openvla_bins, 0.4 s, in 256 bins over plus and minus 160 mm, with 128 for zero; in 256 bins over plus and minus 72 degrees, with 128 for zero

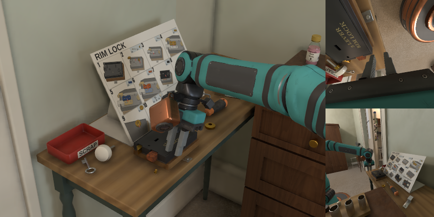R 31 109 1106, -23 94 25, 76 33 -56, 22. Base. Camera 725, 1 -87 -50

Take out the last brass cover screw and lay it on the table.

142 114 138 115 150 163 50 128 128 128
